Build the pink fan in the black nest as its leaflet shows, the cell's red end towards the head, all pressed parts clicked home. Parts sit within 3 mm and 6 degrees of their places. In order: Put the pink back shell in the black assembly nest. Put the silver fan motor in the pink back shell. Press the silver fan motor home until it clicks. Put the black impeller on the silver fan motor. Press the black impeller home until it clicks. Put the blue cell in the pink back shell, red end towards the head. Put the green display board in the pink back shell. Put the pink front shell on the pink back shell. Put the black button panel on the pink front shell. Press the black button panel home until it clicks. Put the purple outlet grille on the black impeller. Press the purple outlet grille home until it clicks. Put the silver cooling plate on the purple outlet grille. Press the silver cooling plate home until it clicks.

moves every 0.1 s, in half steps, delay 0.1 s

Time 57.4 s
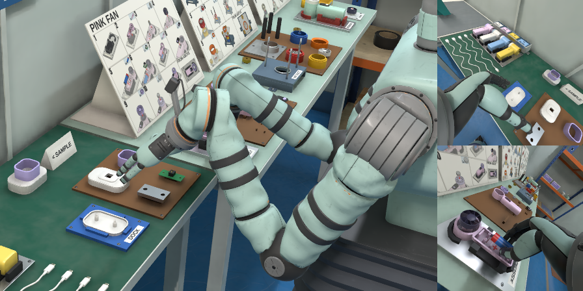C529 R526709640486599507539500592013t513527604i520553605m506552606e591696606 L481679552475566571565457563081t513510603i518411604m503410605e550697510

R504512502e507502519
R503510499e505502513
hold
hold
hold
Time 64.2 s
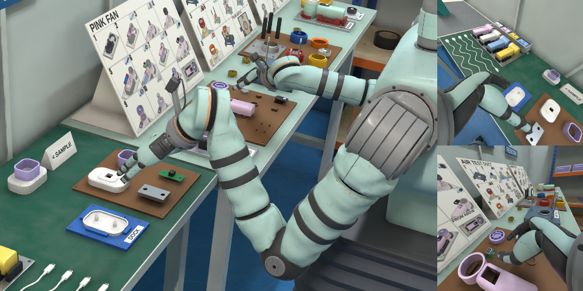C529 R536708705427564523530500595017t513519604i513560605m505536562e633684654 L482679553475566571565457563081t513510603i518411604m503410605e550696509

R482510509500488496500t500505500i500495499m500500499
R477518516499482493500t500502500i500497500m500501500
R474522519498480490500m500501500
R473522516499480493500t500505499i500494499m500500499
R474520512498484495500t500501500i500499500m500500501
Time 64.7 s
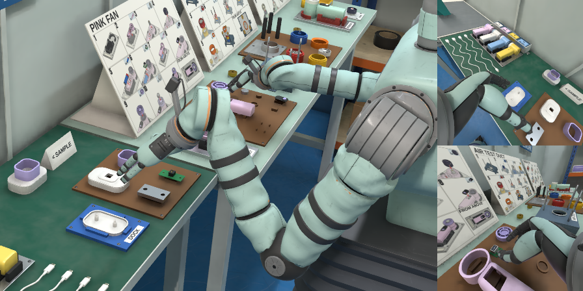C529 R529714709429569511515500599012t513521604i513556605m505537562e628680660 L482679553475566571565457563081t513510603i518411604m503410605e550696509

R481516509500490496500t500504499i500495499m500500499
R484512506501494498500t500499501i500502501m500500501
R485510500
R487510499
R489508499e483498503
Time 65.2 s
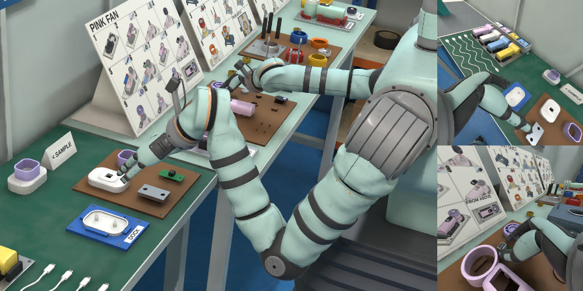C529 R524719710429570507510500600011t513522605i513556606m505537562e623679661 L482679552475566571565457563081t513510603i518411604m503410605e550696509

R492506498
R496500498501500498500
hold
hold
Rt500504500i500496500
Rt500506500i500494500
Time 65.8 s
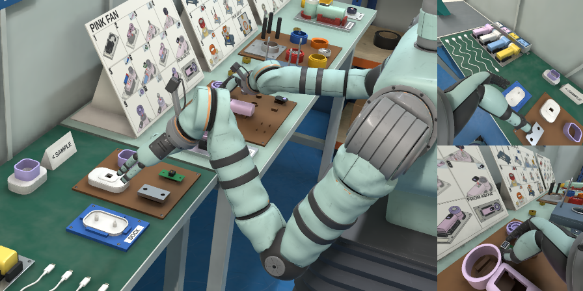C529 R523720711430571507510500600011t513522605i513556606m505537562e621678661 L482679553475566571565457563081t513510603i518411604m503410605e550697510

Rt500506500i500493500
Rt500506500i501493500
Rt500504499i501494498
Rt500508497i501491496m500500498
Rt500510496i501489495m500500497
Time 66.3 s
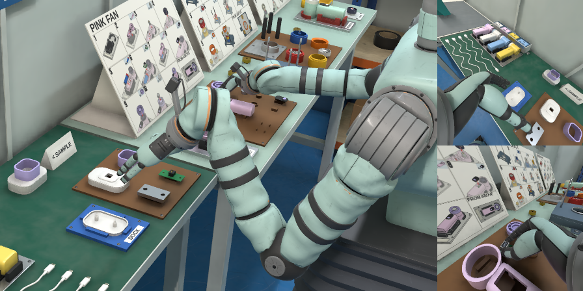C529 R523720710430571507510500600005t513526605i513551606m505537562e621678661 L482679552475566571565457563081t513510603i518411604m503410605e550697510

Rt501511496i501491496
Rt501512497i502489497m500500497
hold
hold
R501480498m500500497
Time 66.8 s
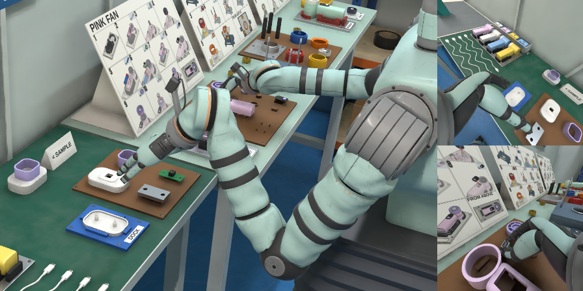C529 R523720711430571507510500600004t513527605i513551606m505537558e621678661 L482679553475566571565457563081t513510603i518411604m503410605e550697510

R502462496
R500450487
R497444472500502500500m500500498
R494448446500504500500
R492458421499506502500e495524478
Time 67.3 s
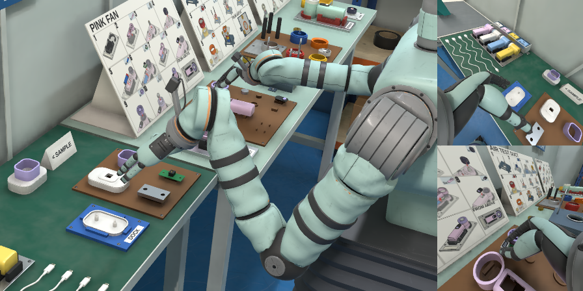C529 R522709706430571508511500599004t513527605i513551606m505537555e623679661 L482679553475566571565457563081t513510603i518411604m503410605e550697509

R490470403499508502500m500501498e486534465
R488480393500510500500e474544451
R485488389498510499500e468548441
R484494387498510499500e462548434
R484496387500510500500e461544427
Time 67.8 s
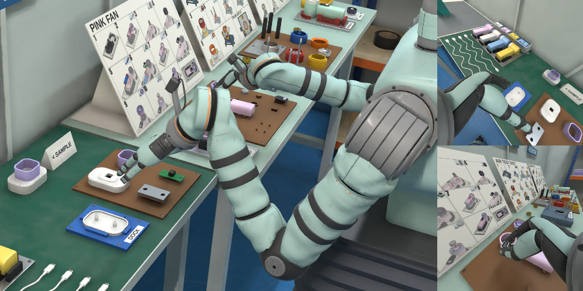C529 R519704679431571513519501598005t512527605i513551606m505538553e617690647 L482679552475566571565457563081t513510603i518411604m503410605e550697510

R486498388500510500500e461544409
R487502390499510502500e463540399
R488508397499508502500
R491510416500506500500
R493510439500506500500
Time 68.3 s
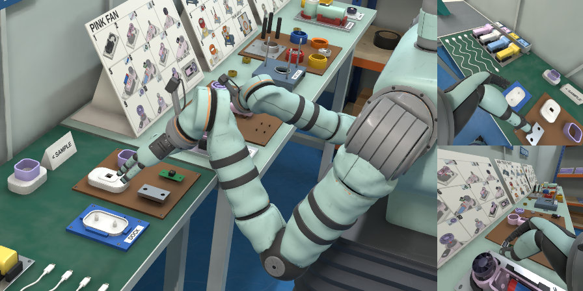C529 R516705651432571518527502596005t512527605i513551606m505538553e609699624 L482679552475566571565457563081t513510603i518411604m503410605e550697509

R497506468
R501500489
hold
Rt502511497
hold
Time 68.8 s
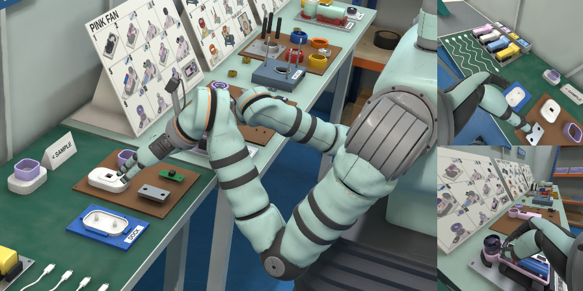C529 R515706645432571520529501596005t512527605i513551606m505538553e608700620 L482679552475566571565457563081t513510603i518411604m503410605e550697509

hold
R503498499
hold
R502498501
R502498501
hold
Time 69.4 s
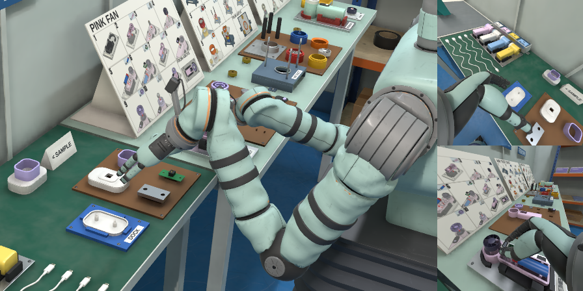C529 R515707645432571520529502596005t513527605i513551606m505538553e608700621 L482679552475566571565457563081t513510603i518411604m503410605e550697509

hold
R503500499498502499500
R504506500497504501500
R503510499
R503510499497502501500
R502508501
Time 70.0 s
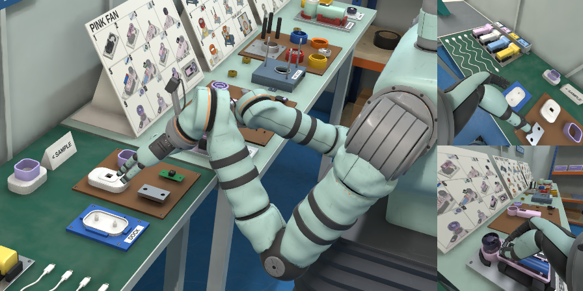C529 R515709645432571520531504595005t513527605i513551606m505538553e608700620 L482679552475566571565457563081t513510603i518411604m503410605e550697509

R502506501e500498509
R503504499
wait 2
Rt502508498i501491498
Rt500503499i500497499
Rt500499500i500501500
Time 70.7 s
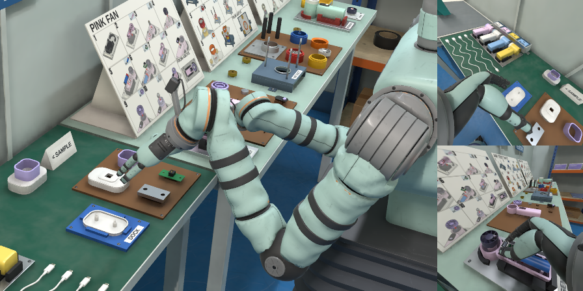C529 R515710645432571520531504595005t514527605i514551606m505538553e609700621 L482679552475566571565457563081t513510603i518411604m503410605e550696509

Rt500499500i500501500
Rt500498500i500502500
Rt500498500i500503500
Rt500494500i500507500m500500501
Rt500496500i499507499m500501503
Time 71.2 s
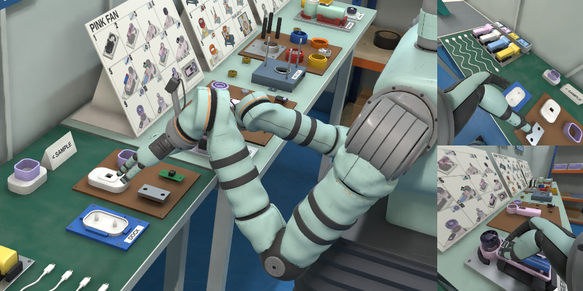C529 R515710645432571520531504595009t513524605i514554606m505538553e609700621 L481679552475566571565457563081t513510603i518411604m503410605e550696509

Rm500498506
Ri499501499m500498506
R500494500i500499500m500499506
R500482500m500500504
R503470499m500500502
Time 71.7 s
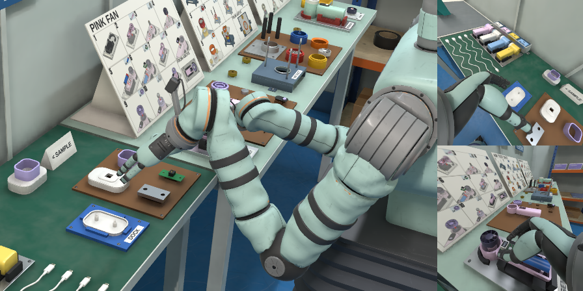C529 R515710645432571520531504595014t513521605i513559605m505536560e608700620 L482679552475566571565457563081t513510603i518411604m503410605e550696509

R503466499m500500501
R501468498
R503480499
hold
hold
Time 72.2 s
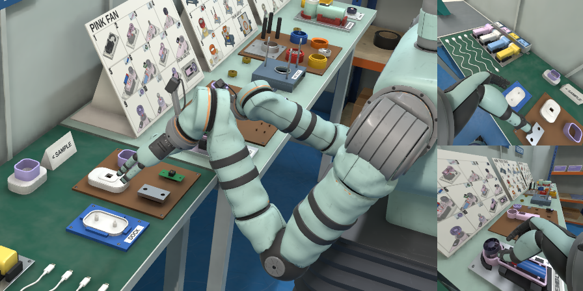C529 R515703645432571519531504595014t513520605i513558605m505536562e607700619 L481679552475566571565457563081t513510603i518411604m503410605e550696509

hold
Ri500501500m500500501
Rt499493501i500509502m499501510
Rt499482501i503519502m498511529
Rt500473499i506526499m499536540
Rt500475497i506521497m500546533
Ri505513497m502542515
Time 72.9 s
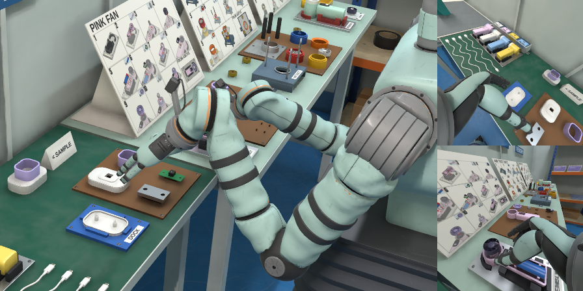C529 R515703645432571520531504595054t512501606i517580607m503555598e607700619 L482679552475566571565457563081t513510603i518411604m503410605e550696509

Rm502524502
Rm501511499
hold
hold
hold
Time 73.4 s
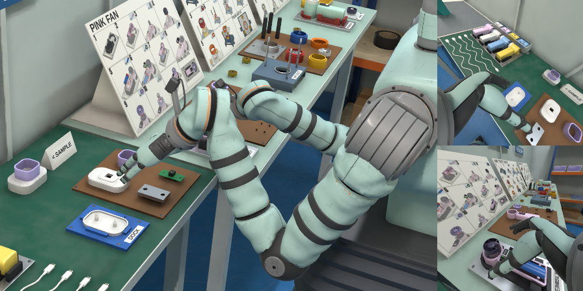C529 R515703645432571520531504595080t512489603i520589604m505589605e607700619 L481679552475566571565457563081t513510603i518411604m503410605e550696509

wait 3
R514492518502502501500t500509502i500497501m500497500e509500518
R526488539t500514502i500491501m500491500
R537488557501502503500t500516501i500488501m500488500
R547486570503502504500i500489500m500488500e543496540
R551488575504504502500t500503500i500491500m500494500e549492547
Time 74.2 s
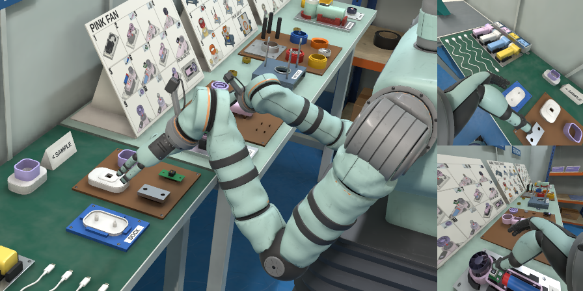C529 R523701657431570521533503594060t512505605i520577606m505578605e614700626 L481679552475566571565457562081t513510603i518411604m503410605e550697510

R554492578504504502500t500502500i500496500m500495500e552488549
R554498578504504502500i500497500m500496500e556486546
R552500577504504502500e555484543
R549506574504504502500e554480541
R545512565504502502500e552480535
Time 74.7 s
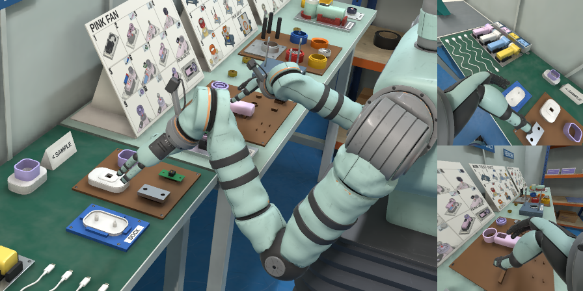C529 R537702679431568526536501593053t513507605i520572606m505572605e629695638 L482679552475566571565457562081t513510603i518411604m503410605e550697509

R537514553504502502500e541482526
R529512538e529486518
R516506518
R505500504
hold
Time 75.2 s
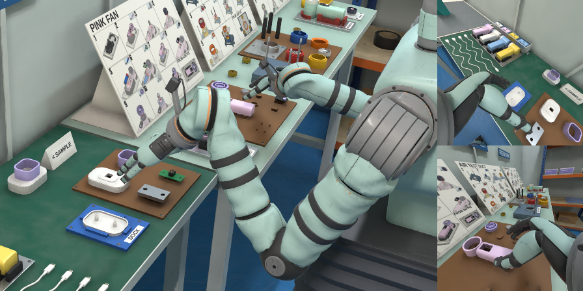C529 R543705688431567527537500593052t512507605i520572606m505572605e636692643 L482679552475566571565457563081t513510603i518411604m503410605e550697510

hold
hold
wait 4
R489502504
R476510509
R466518515
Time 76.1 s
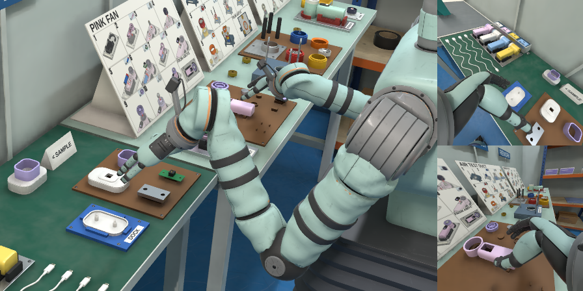C529 R540706689431567527537500593052t512507605i520572606m505572605e634692643 L482679552475566571565457563081t513510603i518411604m503410605e550697510

R460522519e463496514
R463524518e465494514
R471524515e469494510
R481524507
R492522503e486506491
